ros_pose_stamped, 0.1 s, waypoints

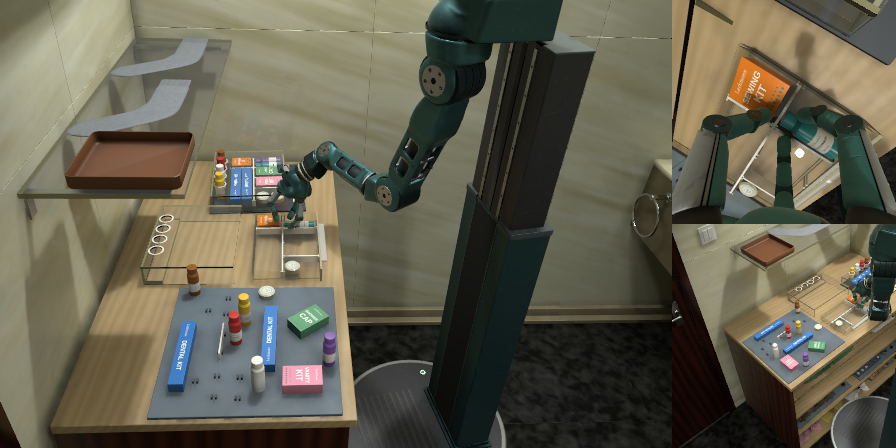R 361 -360 53, 23 -4 -97, -96 16 -24, 37, tips 0 -26 153, 23 13 152, -23 13 152. Base. Camera 592 1033 1014, -22 -79 -57, -97 24 4
pose: {position: {x: 0.3609, y: -0.3603, z: 0.0529}, orientation: {x: -0.640, y: 0.759, z: -0.092, w: 0.076}}
gripper: {position: 0.0366}
thumb: {thumb_x: 0.0000, thumb_y: -0.0263, thumb_z: 0.1525}
index: {index_x: 0.0232, index_y: 0.0134, index_z: 0.1521}
middle: {middle_x: -0.0232, middle_y: 0.0134, middle_z: 0.1522}
base: {forward: 0.0000, left: 0.0000, turn_left: 0.000}

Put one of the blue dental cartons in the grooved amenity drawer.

pose: {position: {x: 0.3601, y: -0.3600, z: 0.0520}, orientation: {x: -0.638, y: 0.760, z: -0.095, w: 0.078}}
gripper: {position: 0.0369}
thumb: {thumb_x: 0.0000, thumb_y: -0.0259, thumb_z: 0.1523}
index: {index_x: 0.0235, index_y: 0.0137, index_z: 0.1521}
middle: {middle_x: -0.0236, middle_y: 0.0137, middle_z: 0.1523}
base: {forward: 0.0002, left: 0.0000, turn_left: -0.001}
